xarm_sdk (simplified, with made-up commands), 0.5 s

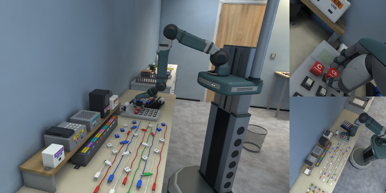R 508 -232 860, 19 -9 -98, 84 -50 21, 19, tips 15 28 124, 24 61 126, 7 62 125. Base. Camera 846 963 1373, -29 -90 -32, -96 29 5
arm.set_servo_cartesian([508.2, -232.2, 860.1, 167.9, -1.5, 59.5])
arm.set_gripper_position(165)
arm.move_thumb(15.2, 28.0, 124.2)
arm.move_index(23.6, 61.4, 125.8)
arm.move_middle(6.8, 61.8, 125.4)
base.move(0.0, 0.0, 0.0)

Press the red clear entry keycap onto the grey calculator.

arm.set_servo_cartesian([507.6, -234.5, 851.2, 168.1, -2.8, 57.9])
arm.set_gripper_position(36)
arm.move_thumb(15.8, 37.6, 121.8)
arm.move_index(22.7, 56.6, 123.6)
arm.move_middle(6.4, 56.7, 123.4)
